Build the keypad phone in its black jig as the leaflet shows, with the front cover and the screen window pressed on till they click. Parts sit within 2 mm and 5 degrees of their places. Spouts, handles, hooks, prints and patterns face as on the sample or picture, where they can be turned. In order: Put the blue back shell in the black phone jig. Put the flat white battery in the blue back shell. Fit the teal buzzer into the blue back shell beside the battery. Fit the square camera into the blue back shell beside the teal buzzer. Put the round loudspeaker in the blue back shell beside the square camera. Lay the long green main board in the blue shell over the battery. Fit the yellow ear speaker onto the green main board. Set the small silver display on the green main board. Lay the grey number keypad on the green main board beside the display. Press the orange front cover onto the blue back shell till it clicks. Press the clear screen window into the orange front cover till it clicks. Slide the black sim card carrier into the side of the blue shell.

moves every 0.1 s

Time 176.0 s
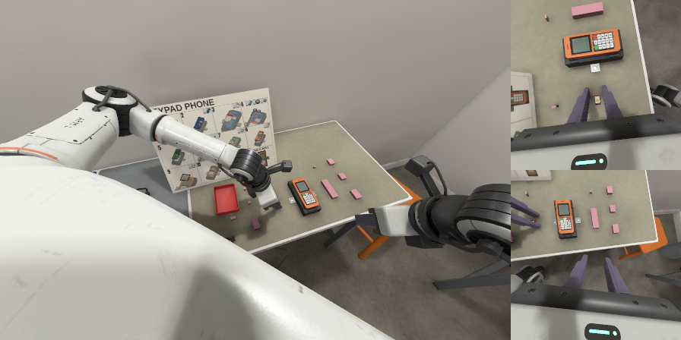C552 R572606293508592537600490501040e618564218 L518637321536593511530500405029e424551329 E528552

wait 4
L500501500500500500497
L500501500500500500497
L500501500500500500497
L500501500500499500497
hold
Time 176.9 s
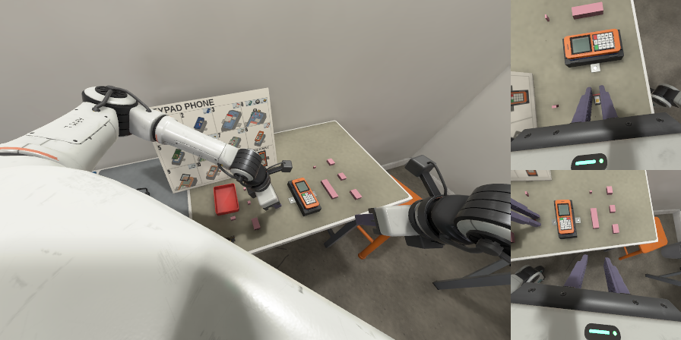C552 R572606293508592537600490501040e618564218 L518637321536592512530500405018e424551329 E528552

hold
L500496500
L500491500
L502484501e501487503
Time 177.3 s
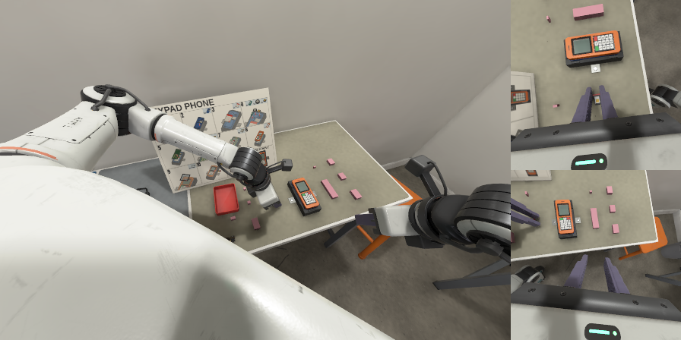C552 R572606293508592537600490501040e618564218 L518636321536592512531500405018e424550329 E528552

L504479501e503487503
L514478505e510491504
L524480509e521491506
L537485514501500500500
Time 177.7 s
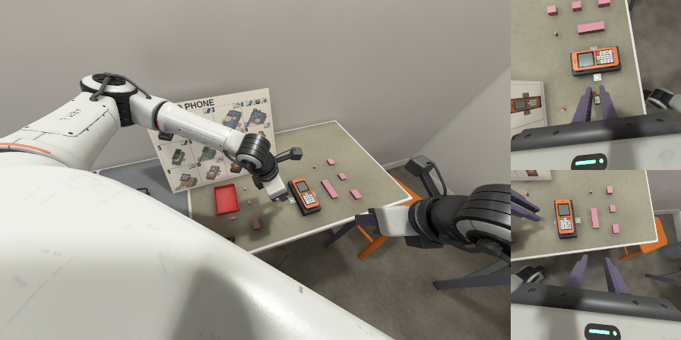C552 R572606293508592537600490501040e618564218 L524626324536592512531500405018e429545332 E528552

L546490518
L550491519
L548492519
L542495516
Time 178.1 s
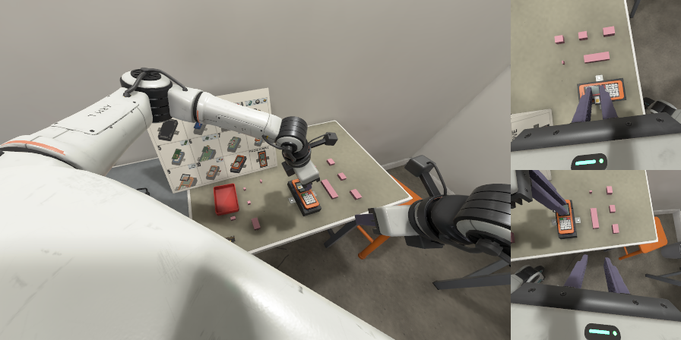C552 R572606293508592537600490501040e618564218 L545622332536593512531501405018e448544333 E528552

L535499514500501499500
L525507510
L515515506
L506516503
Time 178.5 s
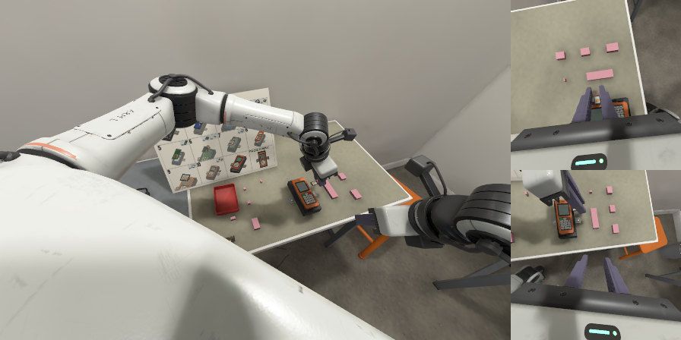C552 R572606293508592537600490501040e618564218 L556624336536593511530500405018e459547331 E528552

L502512501
L500507500
hold
hold
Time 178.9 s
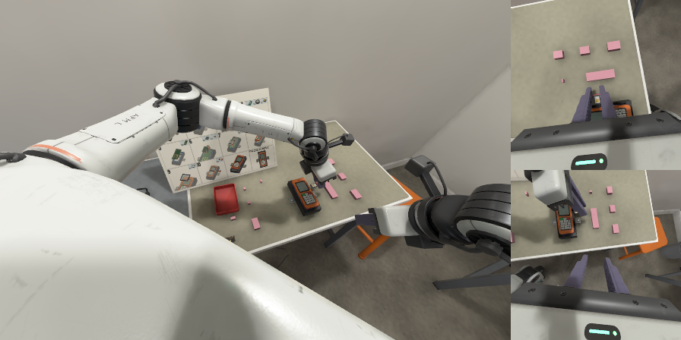C552 R572606293508592537600490501040e618564218 L557628336536592512530500405018e459549331 E528552

hold
hold
L499501498499501500500
L498503497499502500500
L498505497
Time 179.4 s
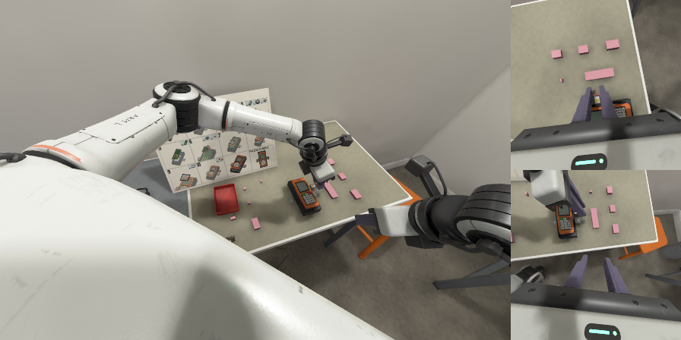C552 R572606293508592537600490501040e618564218 L557629336537592511528500404018e459549331 E528552

L499505498500501500500
hold
L500501500
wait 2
L499501500
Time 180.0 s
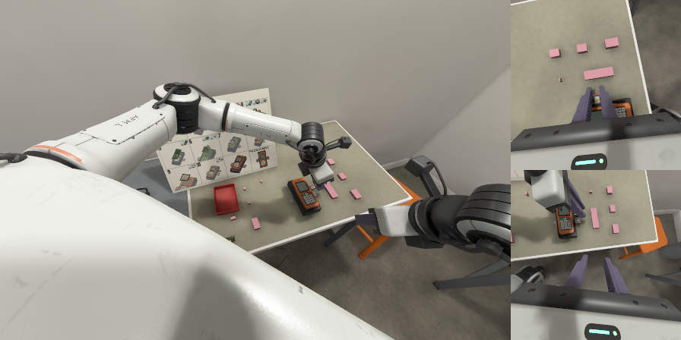C552 R572606293508592537600490501040e618564218 L556630335537592510528500404018e459550331 E528552

L498501499
L497500499
L497500499
L497500500
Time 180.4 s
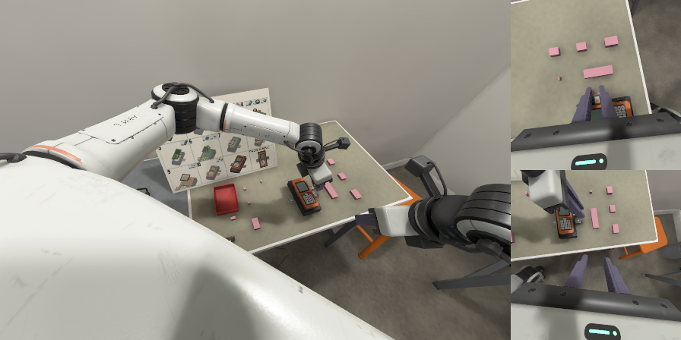C552 R572606293508592537600490501040e618564218 L555630335537592510528500404018e458550331 E528552

L497500500e499496501
hold
hold
hold
L497500499
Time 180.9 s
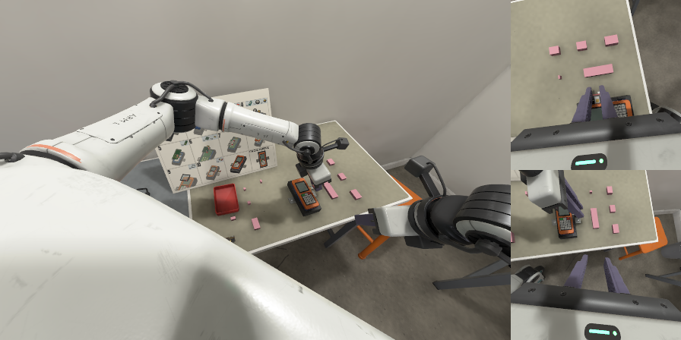C552 R572606293508592537600490501040e618564217 L555630335537592510528500404018e457549331 E528552

L494500498
L493500498
L494500498
L496500499
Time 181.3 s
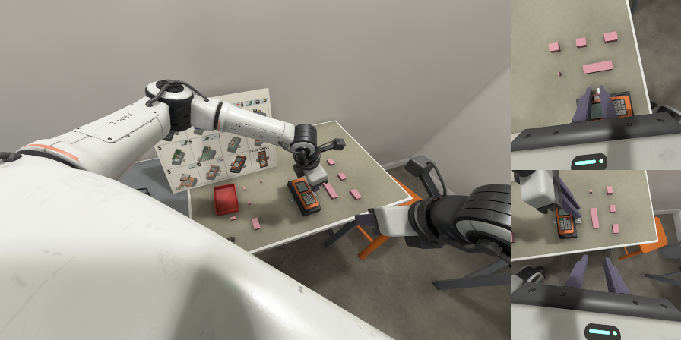C552 R572606293508592537600490501040e618564217 L552630334537592510528500404018e455549331 E528552

hold
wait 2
L500500499500500500505
hold
L500500500
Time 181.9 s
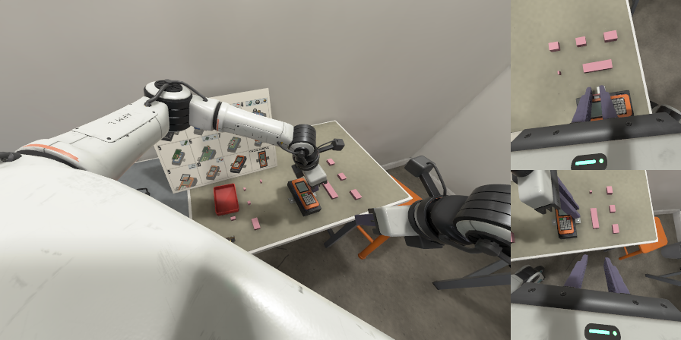C552 R572606293508592537600490501040e618564217 L552630334537592510528500404018e454549332 E528552

hold
hold
hold
L503501501498500507500
L505502502496499514485
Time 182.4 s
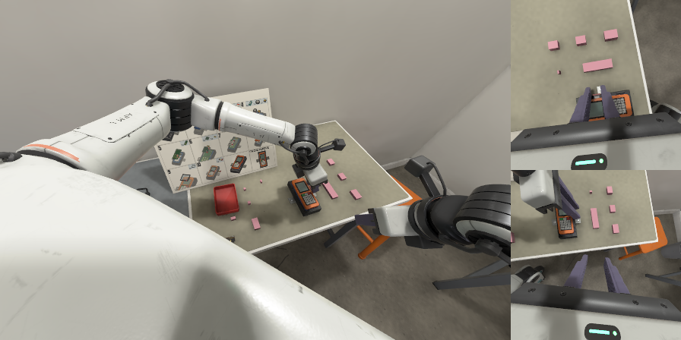C552 R572606293508592537600490501040e618564217 L552631334535593510528500404023e457548331 E528552

L504501501495499516500
L501501500495499517500
L500501501496499516500
L500501500496500515500
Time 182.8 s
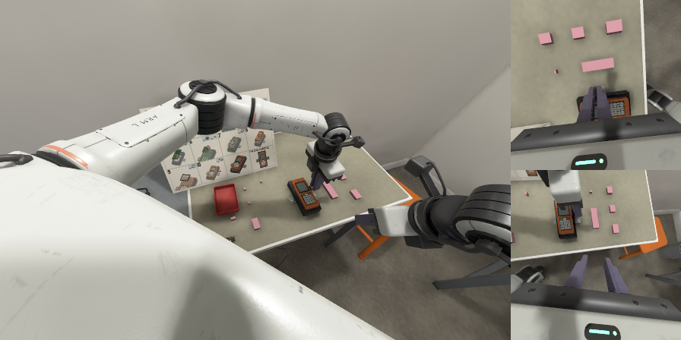C552 R572606293508592537600490501040e618564218 L553631334511599503529499404007e475547326 E528552

L499501500497500509500
hold
L497500500
L496500499501500500500
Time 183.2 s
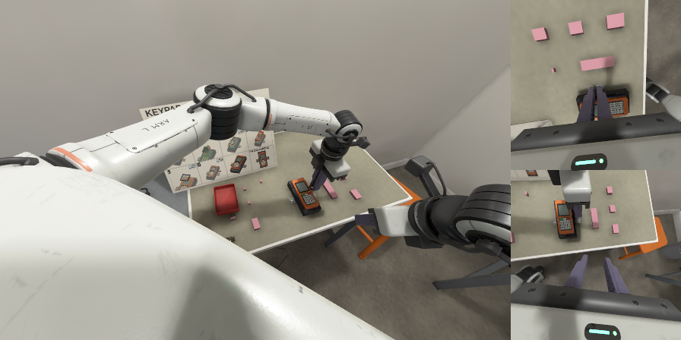C552 R572606293508592537600490501040e618564217 L553631334500600499529499404007e480547323 E528552

L496500500
L496500499
L496500499
L497500499
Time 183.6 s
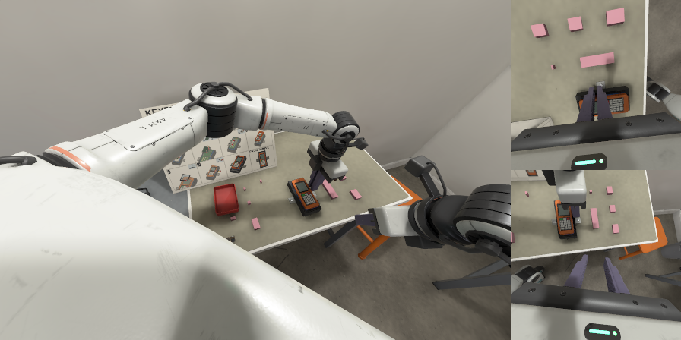C552 R572606293508592537600490501040e618564217 L551631334500600500529500404007e478546324 E528552

L498500499
L497501499
hold
hold
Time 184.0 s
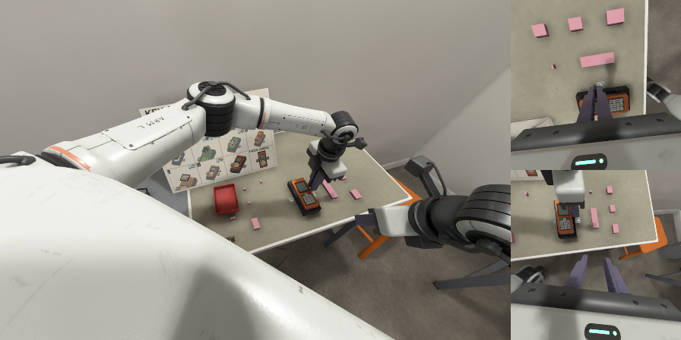C552 R572606293508592537600490501040e618564217 L551631334501600500529500404007e477546325 E528552

L501500500
L503497501
L504489501
L503480500500500499540
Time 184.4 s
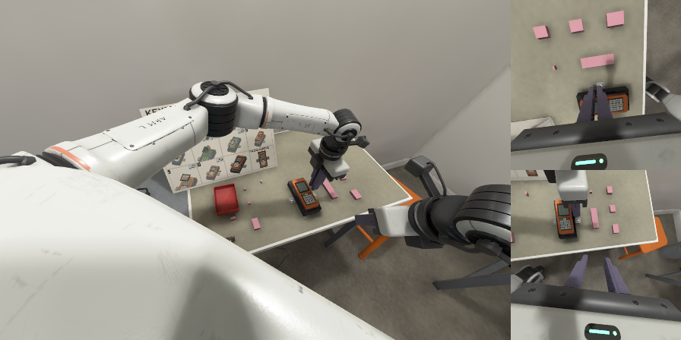C552 R572606293508592537600490501040e618564217 L552629334500600500529500404007e479545324 E528552

L505471499503500496540
L508465500506500492540
L508466500508500489540
L507471500508500488540
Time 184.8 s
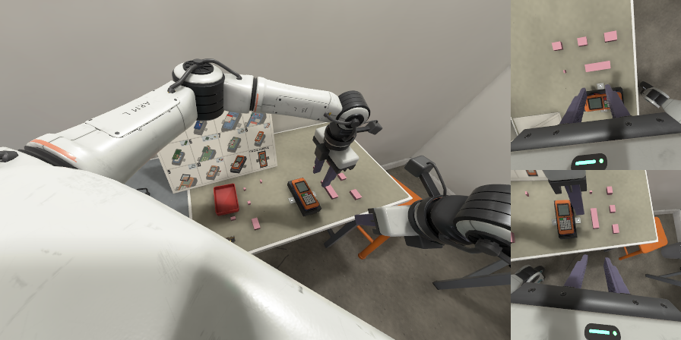C552 R572606293508592537600490501040e618564217 L554615334512599508529505405054e472538328 E528552

L505480500506500490540
L503488500504500494525
L501494499502500497500
hold
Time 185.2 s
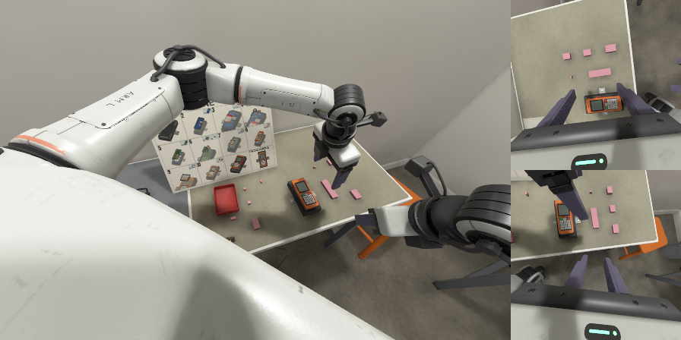C552 R572606293508592537600490501040e618564217 L556609334522596515530508405100e467534330 E528552

L500500500
hold
hold
hold
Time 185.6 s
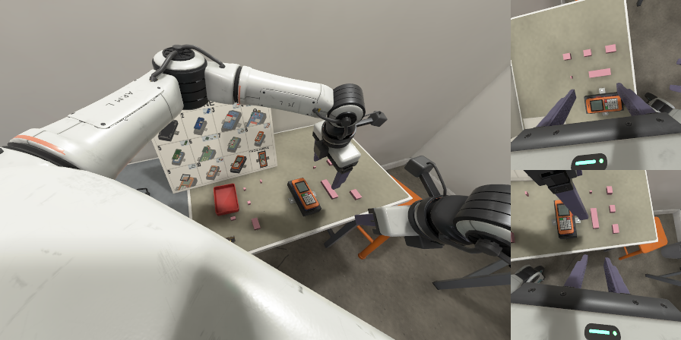C552 R572606293508592537600490501040e618564217 L556608334522596515530508405100e467534330 E528552

hold
hold
hold
hold
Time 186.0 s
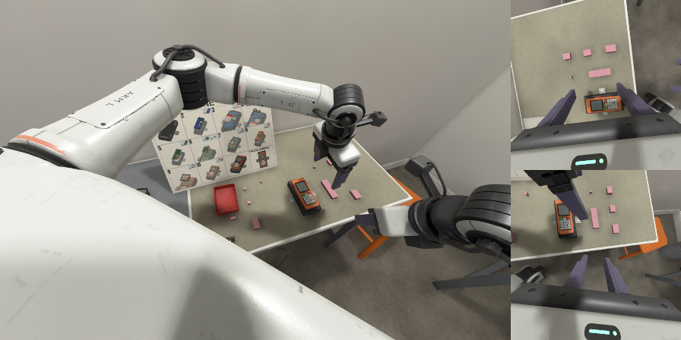C552 R572606293508592537600490501040e618564217 L556609334522596515530508405100e467534330 E528552

done
